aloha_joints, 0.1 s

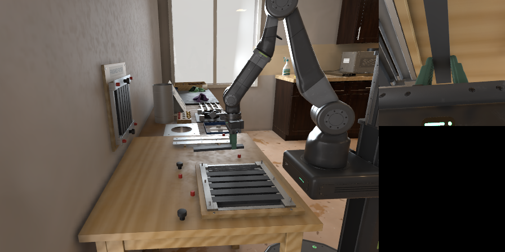R joints 17 34 112 -2 35 -16, 379 -167 71, -3 -1 -100, 1 -100 1, 29. Torso joints 459. Base. Camera 591 824 464, -2 -96 -29, -100 3 -3
[0.288, 0.601, 1.959, -0.029, 0.612, -0.271, 0.27, 0.459, 0.000, 0.000, 0.000]

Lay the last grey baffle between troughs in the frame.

[0.140, 0.547, 2.068, -0.010, 0.566, -0.138, 0.00, 0.459, 0.000, 0.000, 0.000]
